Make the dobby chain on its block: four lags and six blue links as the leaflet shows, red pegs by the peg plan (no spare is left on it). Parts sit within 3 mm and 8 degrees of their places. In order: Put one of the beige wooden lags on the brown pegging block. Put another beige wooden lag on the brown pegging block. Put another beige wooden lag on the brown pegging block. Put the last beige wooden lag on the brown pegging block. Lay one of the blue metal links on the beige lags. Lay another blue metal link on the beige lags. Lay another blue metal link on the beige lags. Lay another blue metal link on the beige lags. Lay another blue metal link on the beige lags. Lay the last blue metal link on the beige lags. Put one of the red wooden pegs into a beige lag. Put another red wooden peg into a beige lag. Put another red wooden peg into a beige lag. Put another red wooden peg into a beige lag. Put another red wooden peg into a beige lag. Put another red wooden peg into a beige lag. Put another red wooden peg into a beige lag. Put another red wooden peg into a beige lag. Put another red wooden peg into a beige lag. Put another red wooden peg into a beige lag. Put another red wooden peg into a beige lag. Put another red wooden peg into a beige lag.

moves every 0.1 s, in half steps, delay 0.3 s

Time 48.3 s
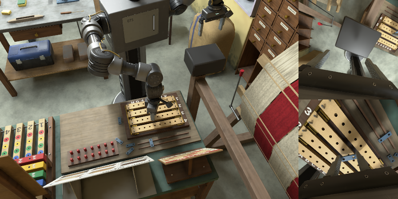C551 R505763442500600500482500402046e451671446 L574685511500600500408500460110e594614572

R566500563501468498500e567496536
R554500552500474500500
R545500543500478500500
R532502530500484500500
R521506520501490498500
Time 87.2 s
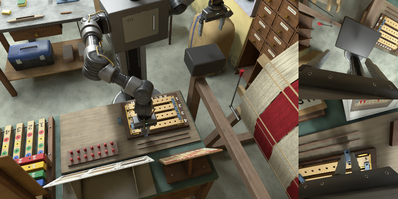C551 R486765417500600499403500476015e434674441 L574685511500600500408500460110e595614572

R452496563
R460498552
R467500542
R476504530
R485506521
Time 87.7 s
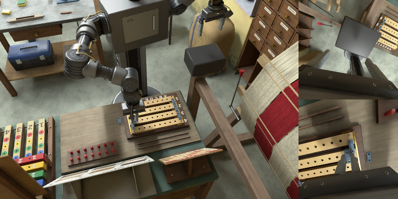C551 R474763434500600499403500477015e418671441 L574685511500600500408500460110e595614572

R493506510
hold
hold
hold
hold
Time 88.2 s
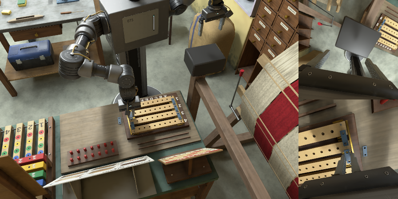C551 R470764438500600500403500477015e414672441 L574685511500600500408500460110e594614572

R499504502500502500500
R499508502
R498514499500502500500
R498518499
R500518500
R500516500
hold
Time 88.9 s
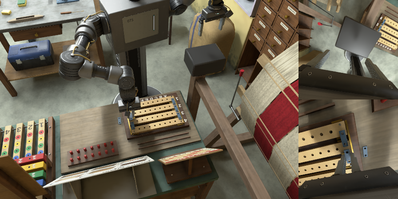C551 R470766438500600500402500478015e414674440 L574685511500600500408500460110e595614572

hold
hold
R500500500500500500514
R500500500500500500507
hold
hold
